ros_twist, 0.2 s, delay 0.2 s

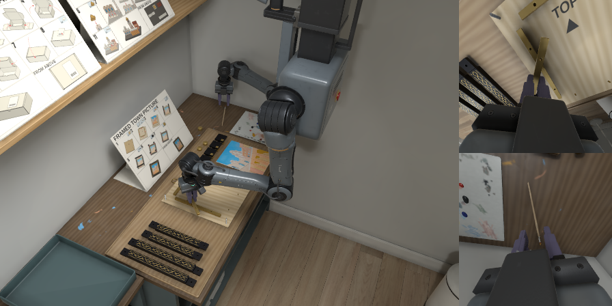R 533 -399 92, 0 1 -100, 94 34 0, 35. L 355 282 86, 1 0 -100, -67 -75 -1, 11. Base. Camera -240 1229 1370, 30 -67 -68, -90 -43 2

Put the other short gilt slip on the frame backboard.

right_twist: {linear: {x: 0.000, y: 0.000, z: 0.000}, angular: {x: 0.00, y: 0.00, z: 0.00}}
right_gripper: {position: 0.035}
left_twist: {linear: {x: -0.108, y: -0.097, z: 0.002}, angular: {x: 0.01, y: -0.02, z: -0.75}}
left_gripper: {position: 0.000}
cmd_vel: {linear: {x: 0.000, y: 0.000}, angular: {z: 0.00}}
